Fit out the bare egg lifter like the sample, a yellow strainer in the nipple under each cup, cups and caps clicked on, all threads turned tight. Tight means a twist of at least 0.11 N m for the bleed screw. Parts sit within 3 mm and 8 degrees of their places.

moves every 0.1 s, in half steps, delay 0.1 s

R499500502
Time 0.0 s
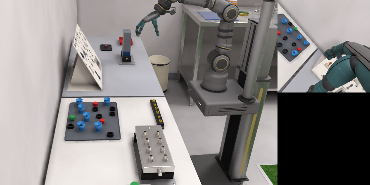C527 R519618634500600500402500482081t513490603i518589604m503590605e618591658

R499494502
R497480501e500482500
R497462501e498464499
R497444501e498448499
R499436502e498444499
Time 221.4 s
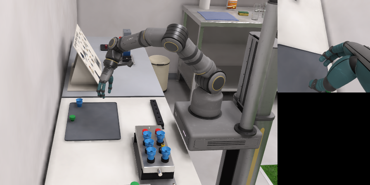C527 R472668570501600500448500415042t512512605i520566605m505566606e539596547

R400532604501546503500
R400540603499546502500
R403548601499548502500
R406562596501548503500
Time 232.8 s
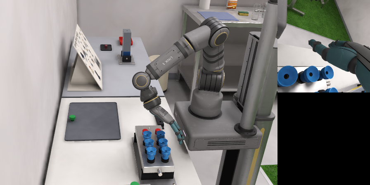C527 R533670495500600500582500443036t562568576i522613589m504619595e572583532

Rt493509493i499501500m500503497
Rt497495504i495481515m499484511
Rt495482511i491454524m499439515
Rt486471511i494433519m501415488
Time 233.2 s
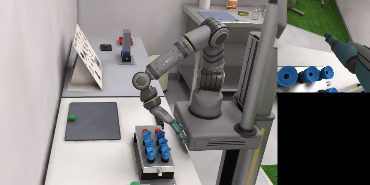C527 R533670495500600500582500443018t549583566i519609593m503618595e572583532

Rt476463503i497443507m502430464
Rt475467495i500465499m503466461
Rt482477495
Rt491490497i500494498m500499493
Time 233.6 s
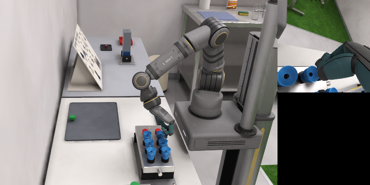C527 R533670495500600500582500443000t525545571i514545606m505537567e572583532

Rt497497498i500497499m500500497
R497500501500508500500t497498498
R497506503500520500500i500499500
R497510503500532500500
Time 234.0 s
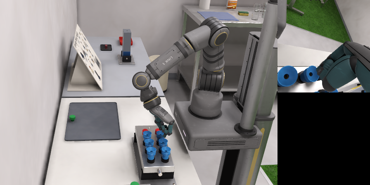C527 R533670495500600500581500441000t519538568i514542605m505537563e572583532

R495512503500540500500
R495518503500536500500
R496532501500524500500
R497540501
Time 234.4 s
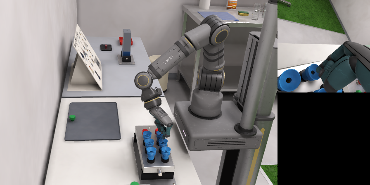C527 R533673495500600500567500426000t517537567i514541605m505537563e573582535

R499536502
R499524502
R499520502
R499524504
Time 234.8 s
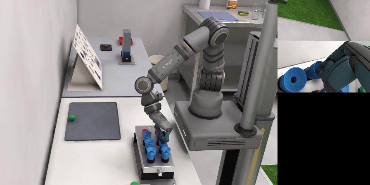C527 R533677495500600500565500424000t517537567i515539604m505537563e572583532

R499526504
R496528505
hold
hold
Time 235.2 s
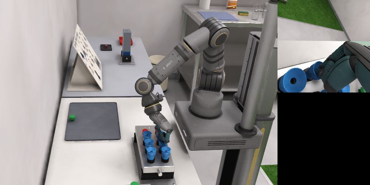C527 R533678494500600499565500424000t517537567i515536603m505537563e572583532

Ri499506502
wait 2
R496506507i499509503
R496488507
R497470503i498509503
R500458494
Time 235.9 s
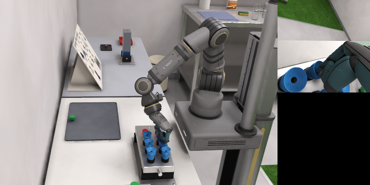C527 R533677495500600500565500424000t517537567i515539604m505537563e572583532

R503454463
R507464437i500498499e513504485
R508486429i501496499
R507510439i501496499
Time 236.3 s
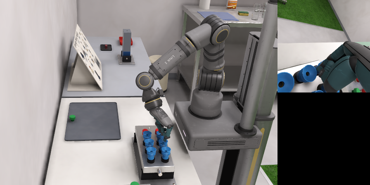C527 R533671491500600500565500424000t517537567i514545606m505537563e574582534

R503532463
R501544484
R499540497
R499530502
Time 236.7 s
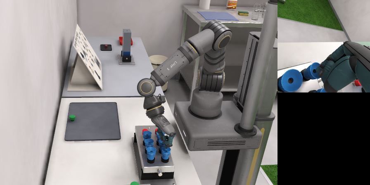C527 R534674483500600501565501424000t517537567i515541605m505537563e574585528

R499522502
R499522504
R499526504
R498526506i499503501
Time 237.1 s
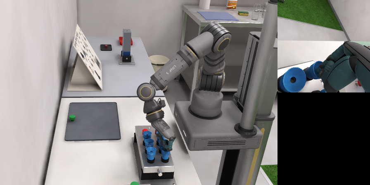C527 R534677482500600500565500424000t517537567i515537604m505537563e573586526

R498526508i499504501
hold
Ri499506502
R495524509i499506502
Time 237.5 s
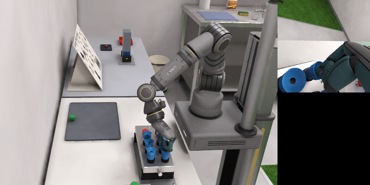C527 R535678482500600499565500424000t517537567i515536603m505537563e573586526

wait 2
R496506507i498507503
R496488507i498508503
R494470506
R488456505500502500500i499507502
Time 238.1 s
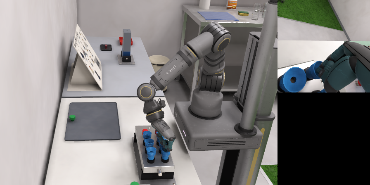C527 R534677482500600500565500424000t517537567i514540604m505537563e573586527

R461454498498506499500i499506501
R434464496500508500500i500501500
R425488493501508498500i500499500
R437510495500506500500
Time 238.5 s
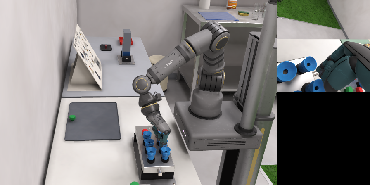C527 R528670482500600500563500422000t517537567i514540605m505537563e572585528

R461532498
R481544500
R494540500
R497530501
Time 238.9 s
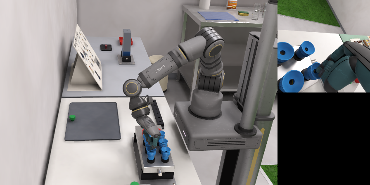C527 R521675481500600500561500421000t517537567i514541605m505537563e567590523

R499522502
R499522504
R499526504
R499528504
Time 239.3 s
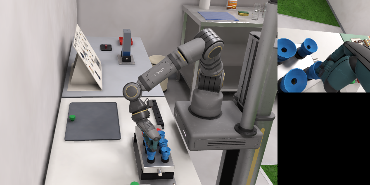C527 R521677481500600499561500421000t517537567i515537604m505537563e566591522

R496526505
hold
Ri499505502
Ri499506502
hold
Ri499506502
R496514505
R496498505i499506502e505500497
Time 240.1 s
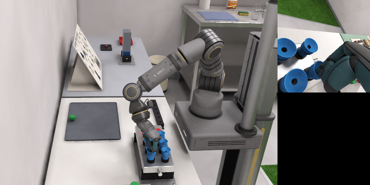C527 R522678480500600499561499421000t517537567i515537604m505537563e566592522

R496480507i499506502
R498462508i499507502
R496454526500504500500
R493456554500506500500i500501500
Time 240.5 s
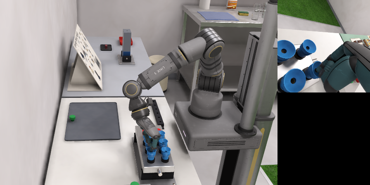C527 R521674481500600500561500421000t517537567i514543605m505537563e567591523

R491476573500508500500i500498499
R492498571500508500500
R494522551
R495540528i500501501
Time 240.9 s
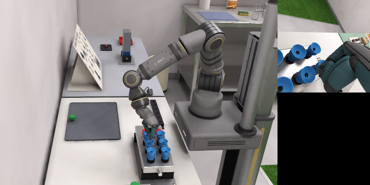C527 R520671492499600500558500418000t517537567i515539604m505537563e568586528

R496544511
R499536504
R499526502
R499520502
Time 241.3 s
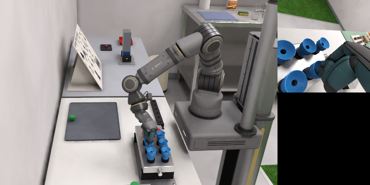C527 R520677494500600500557500418000t517537567i515539604m505537563e566588527

R499524504
R497526503i499503501
R496526505i499505502
hold
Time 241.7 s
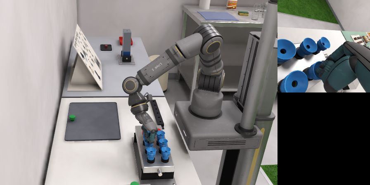C527 R520678493499600499557500418000t517537567i515536603m505537563e566588526

Ri499506502
Ri499507502
hold
Ri499505502
